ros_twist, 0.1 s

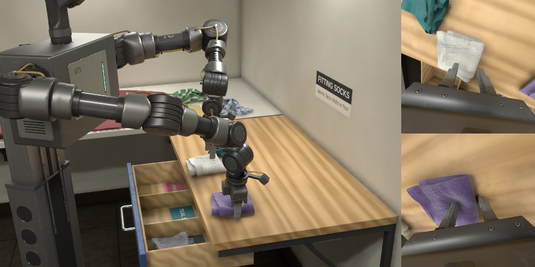R 565 68 819, -9 20 -98, 41 -89 -22, 48. L 401 332 893, -13 18 -98, 56 -80 -22, 44. Base. Camera 893 -1212 1608, -30 88 -37, 95 31 -3

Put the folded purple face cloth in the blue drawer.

right_twist: {linear: {x: 0.002, y: 0.009, z: 0.000}, angular: {x: 0.10, y: 0.08, z: 0.00}}
right_gripper: {position: 0.036}
left_twist: {linear: {x: 0.000, y: 0.000, z: 0.000}, angular: {x: 0.00, y: 0.00, z: 0.00}}
left_gripper: {position: 0.044}
cmd_vel: {linear: {x: 0.000, y: 0.000}, angular: {z: 0.00}}
